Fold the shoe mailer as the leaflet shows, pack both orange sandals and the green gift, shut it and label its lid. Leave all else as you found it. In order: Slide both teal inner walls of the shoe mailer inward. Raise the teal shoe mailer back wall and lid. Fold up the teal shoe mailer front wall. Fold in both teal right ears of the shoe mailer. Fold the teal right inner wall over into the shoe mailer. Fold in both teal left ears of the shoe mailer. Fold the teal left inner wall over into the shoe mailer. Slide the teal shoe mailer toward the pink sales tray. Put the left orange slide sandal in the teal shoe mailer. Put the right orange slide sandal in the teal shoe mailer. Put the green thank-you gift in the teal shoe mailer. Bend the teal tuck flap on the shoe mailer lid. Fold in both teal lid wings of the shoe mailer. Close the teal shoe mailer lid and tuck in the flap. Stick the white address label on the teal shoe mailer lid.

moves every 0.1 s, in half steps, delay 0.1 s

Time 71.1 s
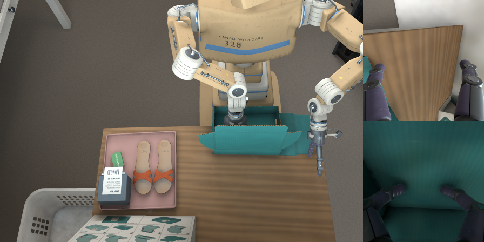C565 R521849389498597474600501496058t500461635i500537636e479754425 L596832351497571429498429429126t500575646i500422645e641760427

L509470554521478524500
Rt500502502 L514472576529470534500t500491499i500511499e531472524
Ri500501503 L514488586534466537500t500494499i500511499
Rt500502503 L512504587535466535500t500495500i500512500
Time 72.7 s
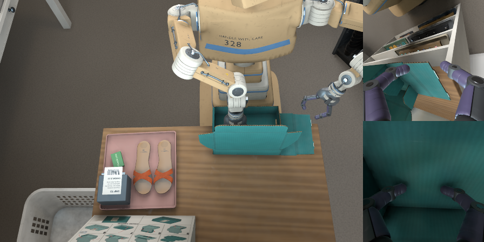C565 R521849390498597474600501496058t500463637i500537637e479754425 L604849414449584483581540458055t500539643i500467637e677773461

L516568504523480541500t500500496i500497500
L512568501523480539500i500495501
L509570498523480539500t500503498
L502572490523480541500
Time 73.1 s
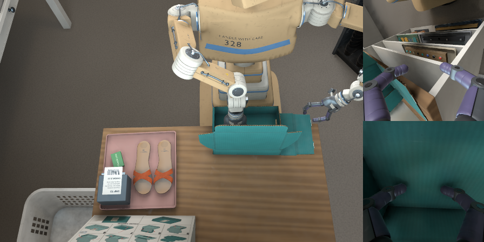C565 R521849390498597474600501496058t500463637i500537637e479754425 L607863415429569488570569479056t500537638i500465637e678781466

L496568483522480538500
L471548474514484526500
L437516464505492512500e468534455
L440476467
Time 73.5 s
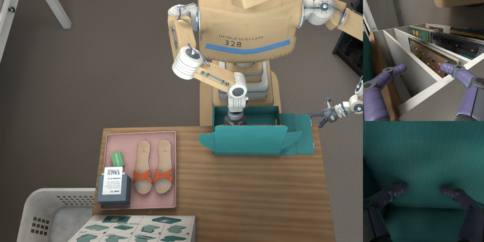C565 R521849390498597474600501496058t500463637i500537637e479754425 L603875411416553488553585497057t500537637i500463637e673792459

Ri500502502 L473440483
L497420497498500491500
L498410500499500479500
L489408502500500467500
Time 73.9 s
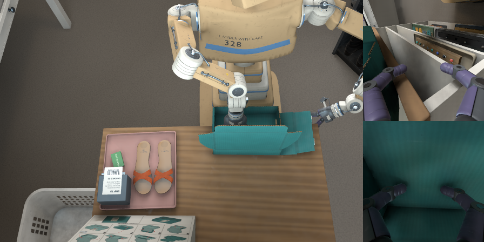C565 R521849390498597474600501496058t500463637i500537637e479754425 L597863407418556487557582497057t500537637i500464637e673788457

L483410504498502458500
L473418500498502456500i500498500
L465426491498502456500e468438439
L457432475496500466500
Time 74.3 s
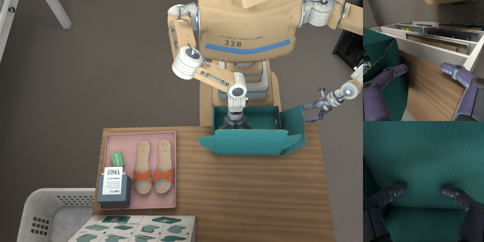C565 R521849390498597474600501496058t500463637i500537637e479754425 L594846407437576485577563496057t500537637i500464637e675777457

L451438457494498484500i500498500
L442456444496498499500
L434474441498498508500
L419470453500500510500
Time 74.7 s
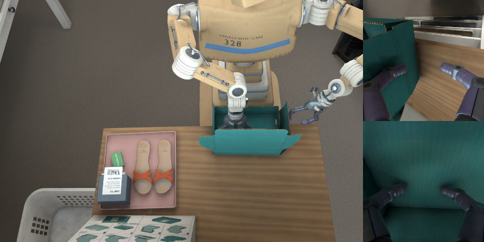C565 R521849390498597474600501496058t500463637i500537637e479754425 L584835397444581482583556495057t500537637i500464637e666768445

L407454477500500508500i500498500
L415460494498500500500
L437488503498500491500i500495501e447474462
L460512505499500485500i500494502e450482467
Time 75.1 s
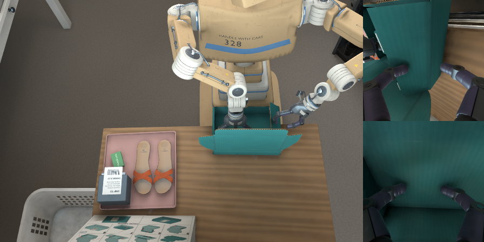C565 R521849390498597474600501496058t500462637i500537637e479754425 L567829392442579482581558495054t500537637i500467636e655765434

L476522504498500481500i500493502
L489526503497498477500
L497530503498498473500
L500530502498500465500i500497501
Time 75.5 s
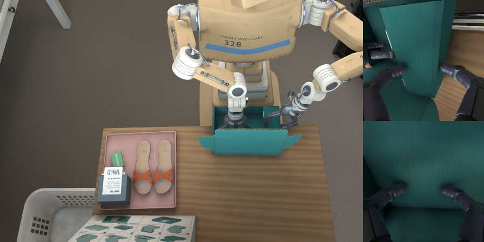C565 R521849390498597474600501496058t500463637i500537637e479754425 L563833393453586481588547495060t500537637i500461637e645762428

L502528500498500456500
L504526501497500452500i500500501
L508524502496500450500i500502501
L506516501496500464500
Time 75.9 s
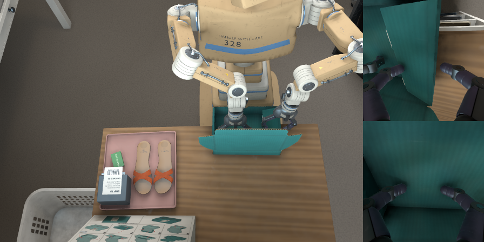C565 R521849390498597474600501496058t500463637i500537637e479754425 L564840393481596481598519494062t500537637i500459638e629757423

L504506501498500483500i500504500
Ri500501502 Li500504500
Li500505500
Rt500501502
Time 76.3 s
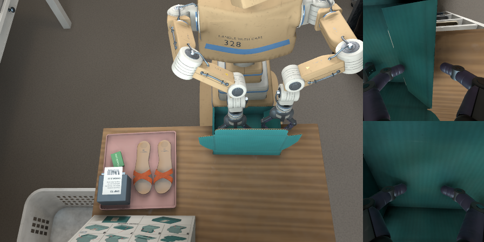C565 R521849390499597474600500496058t500463637i500537637e479754425 L565841393492598480600507494061t500537637i500459638e619755421

L502500500499498496500t500497496i500504500
L504498501497498489500t500496494i500503500
L503496503493500486500
L500500502490500489500t500499497e473490502
